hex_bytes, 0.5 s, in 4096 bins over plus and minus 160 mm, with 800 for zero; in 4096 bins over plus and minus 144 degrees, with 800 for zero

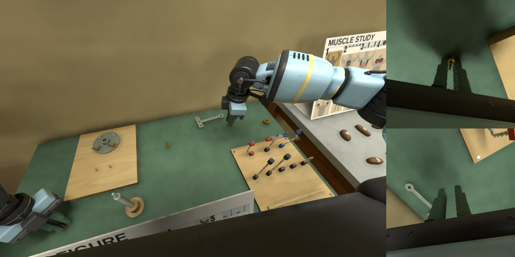R 143 430 371, 0 100 0, -4 0 -100, 17. L -402 527 41, 23 96 -14, 50 1 87, 12. Base. Head -10 52. Camera 531, 0 79 62, 100 0 0

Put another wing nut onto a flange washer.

800800800800800800D8689495C5E97E581177DFFF800800800800800
